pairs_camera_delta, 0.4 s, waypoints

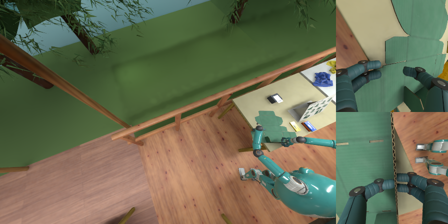R 1463 389 1441, 6 37 93, -6 93 -36, 0, tips 0 -2 126, 12 14 128, -12 14 128. L 1240 246 1530, 60 21 77, 80 -17 -57, 41, tips 0 30 130, 12 -29 130, -12 -28 130. Base. Camera 1616, -7 -38 -92

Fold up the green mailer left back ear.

R: position x=+2 y=+4 z=+8 rotation rx=-0.2 ry=+0.2 rz=+0.1 thumb thumb_x=+0 thumb_y=+9 thumb_z=-5 index index_x=+0 index_y=-8 index_z=-3 middle middle_x=+0 middle_y=-9 middle_z=-3 | L: position x=-2 y=-24 z=+13 rotation rx=+2.3 ry=+0.6 rz=+0.5 grip=+1 thumb thumb_x=+0 thumb_y=+0 thumb_z=+0 index index_x=+0 index_y=-1 index_z=+0 middle middle_x=+0 middle_y=+0 middle_z=+0 | base forward=+0 left=+0 turn_left=+0.0
